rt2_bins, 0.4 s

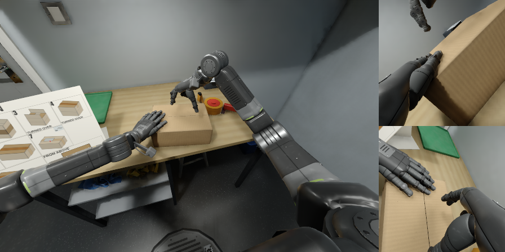R 565 -154 169, 0 0 -100, 72 69 0, 96, tips 15 -12 123, 24 106 124, 6 106 125, -10 40 66, -22 39 60. L 546 -12 47, 36 -27 -89, -72 53 -45, 30, tips 55 -104 75, 27 -143 97, 4 -154 102, -18 -145 97, -40 -123 85. Base. Head -17 43. Camera 95 -25 550, 66 -22 -72, -30 -95 2

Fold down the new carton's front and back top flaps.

0 129 129 128 128 128 128 0 128 128 128 128 128 128 128 128 128 128 128 128 128 128 128 128 128 128 128 128 128 181 129 129 127 128 129 127 128 128 127 128 128 128 128 128 128 128 128 128 128 128
